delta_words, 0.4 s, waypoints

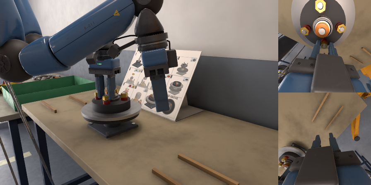R 48 154 470, 16 99 0, -6 1 -100, 31. L -116 200 712, 0 100 0, 90 0 -44, 31. Base. Camera 341, -1 26 96, 100 2 0

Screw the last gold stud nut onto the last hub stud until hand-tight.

R right 0 L right 0 ccw 43 B500500500
